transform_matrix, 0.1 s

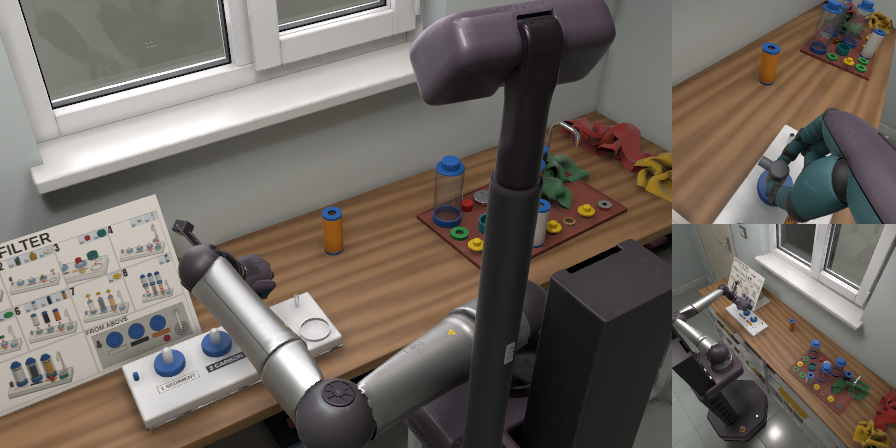R 469 293 953, 40 8 -91, 19 -98 0, 7, tips 16 33 124, 16 63 125, 6 45 63, -10 43 56, -22 42 51. Base. Camera -507 595 1868, 70 -37 -61, -49 -87 -4
matrix: 0.895 0.192 0.403 0.469 0.176 -0.981 0.077 0.293 0.410 0.002 -0.912 0.953; gripper: 0.007; thumb: 0.016 0.033 0.124; index: 0.016 0.063 0.125; middle: 0.006 0.045 0.063; ring: -0.010 0.043 0.056; little: -0.022 0.042 0.051
base: 0.000 0.000 0.000

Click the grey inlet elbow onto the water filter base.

matrix: 0.895 0.195 0.400 0.470 0.176 -0.981 0.082 0.361 0.409 -0.003 -0.913 0.947; gripper: 0.000; thumb: 0.017 0.044 0.121; index: 0.017 0.052 0.122
